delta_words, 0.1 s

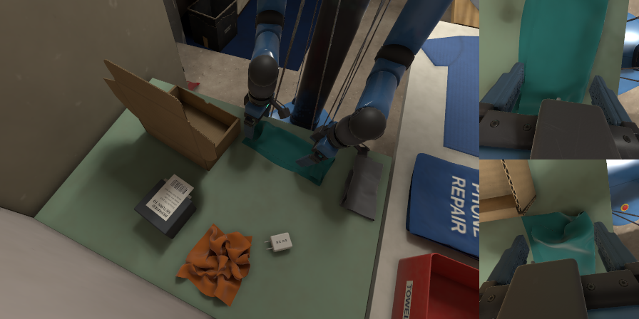R 43 644 477, -3 100 2, 54 0 84, 94. L 200 650 376, -36 91 23, 53 0 85, 94. Base. Camera 702, -2 88 47, 100 2 0

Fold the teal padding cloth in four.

R right 8 down 13 near 6 cw 1 L right 2 down 12 near 5 cw 1 B500500500
